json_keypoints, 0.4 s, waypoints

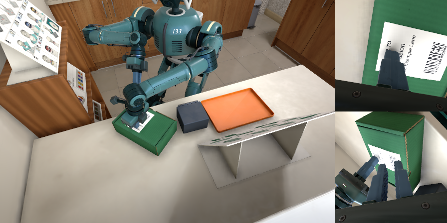R 463 42 154, 64 29 -71, -73 -3 -68, 12. L 608 136 91, 0 -18 -98, -100 3 0, 0. Base. Camera 895 500 717, -52 -36 -78, -52 85 -4
{"right": {"points": [385.6, 6.9, 239.2, 474.8, 42.1, 165.3, 451.2, 41.1, 143.4]}, "left": {"points": [608.0, 158.3, 209.4, 597.6, 136.5, 91.5, 617.6, 136.0, 91.5]}, "base": [0.0, 0.0, 0.000]}

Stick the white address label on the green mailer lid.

{"right": {"points": [449.5, -39.1, 293.9, 506.8, -38.0, 187.2, 476.6, -37.7, 175.9]}, "left": {"points": [609.1, 159.0, 202.5, 598.1, 137.6, 84.5, 618.1, 137.1, 84.4]}}
